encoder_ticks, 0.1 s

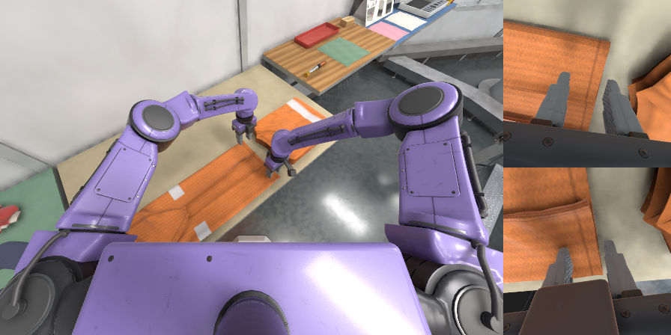R joints 105 18 40 99 -61 -50 39, 450 -96 826, -4 5 -100, 64 -77 -7, 40. L joints 94 -2 49 49 -35 -80 -75, 593 35 878, -5 5 -100, 64 -77 -7, 40. Torso joints 803. Base. Head 0 62. Camera 115 0 1500, 47 0 -88, 0 -100 0
3241,2258,2508,3173,1355,1481,2492,40,3120,2020,2609,2607,1652,1136,1190,40,803,0,0,2048,2049,2754

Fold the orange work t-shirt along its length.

3241,2258,2508,3173,1355,1481,2492,40,3071,1988,2603,2534,1648,1142,1167,40,803,0,0,2048,2047,2753
